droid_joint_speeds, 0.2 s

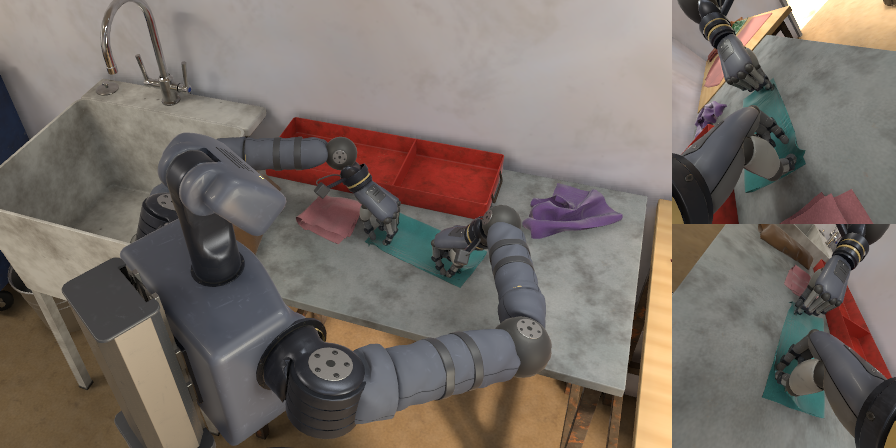R joints 76 21 -84 71 109 -63 -57, 561 1 16, 0 1 -100, -14 99 1, 0, tips 15 41 123, 19 54 124, 6 45 63, -10 43 56, -22 42 51. L joints 64 53 -72 97 98 -57 -40, 523 176 16, 0 -3 -100, -26 96 -3, 10, tips 16 -28 123, 16 -62 124, 7 -43 72, -10 -40 64, -21 -39 57. Torso joints 607. Base. Camera -229 -694 1141, 43 59 -68, 77 -63 -6

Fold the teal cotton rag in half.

[0.00, -0.01, 0.00, -0.01, 0.00, 0.00, 0.00, 1.00, 0.000, 0.000, 0.000, 0.000, 0.000, 0.000, 0.000, 0.000, 0.000, 0.000, 0.000, 0.000, 0.000, 0.000, 0.000, 0.00, 0.00, 0.00, -0.01, 0.01, 0.00, -0.01, 0.80, -0.002, 0.022, 0.007, -0.002, -0.030, 0.006, 0.000, 0.000, 0.009, 0.000, 0.000, 0.008, -0.002, 0.000, 0.008, 0.000, 0.000, 0.000, 0.00]
